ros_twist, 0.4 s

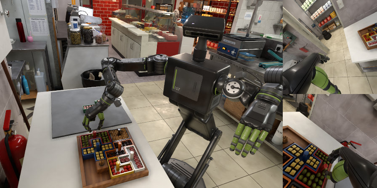R 519 -219 88, 7 4 -100, 93 -36 5, 29, tips 15 25 124, 24 69 125, 6 69 125, -10 40 65, -22 40 58. L 345 363 304, 0 0 -100, -100 0 0, 96, tips 15 12 123, 21 -106 124, 4 -106 125, -13 -107 122, -28 -104 102. Base. Camera 909 440 684, -65 -60 -46, -70 71 7

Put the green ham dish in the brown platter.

right_twist: {linear: {x: -0.131, y: -0.194, z: 0.051}, angular: {x: -0.07, y: 0.04, z: 0.96}}
right_gripper: {position: 0.029}
right_thumb: {thumb_x: 0.000, thumb_y: 0.000, thumb_z: 0.000}
right_index: {index_x: 0.000, index_y: 0.000, index_z: 0.000}
right_middle: {middle_x: 0.000, middle_y: 0.000, middle_z: 0.000}
right_ring: {ring_x: 0.000, ring_y: 0.000, ring_z: 0.000}
right_little: {little_x: 0.002, little_y: -0.001, little_z: 0.003}
left_twist: {linear: {x: -0.002, y: -0.002, z: 0.001}, angular: {x: 0.00, y: 0.00, z: 0.00}}
left_gripper: {position: 0.096}
left_thumb: {thumb_x: 0.000, thumb_y: 0.000, thumb_z: 0.000}
left_index: {index_x: 0.000, index_y: 0.000, index_z: 0.000}
left_middle: {middle_x: 0.000, middle_y: 0.000, middle_z: 0.000}
left_ring: {ring_x: 0.000, ring_y: 0.000, ring_z: 0.000}
left_little: {little_x: 0.000, little_y: 0.000, little_z: 0.000}
cmd_vel: {linear: {x: 0.000, y: 0.000}, angular: {z: 0.000}}
